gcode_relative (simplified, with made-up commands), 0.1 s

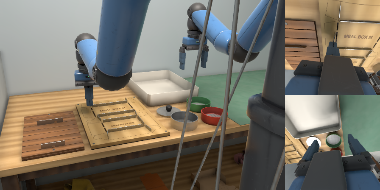R 613 -212 152, 0 0 -100, 0 -100 0, 94. L 574 248 52, -1 0 -100, -12 -99 0, 1. Base. Camera -406 377 446, 88 -31 -35, -33 -94 1

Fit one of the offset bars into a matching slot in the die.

T2 G91 G1 X4.8 Y-4.6 Z-3.7 A0.3 B0.3 C2.0 S0.0
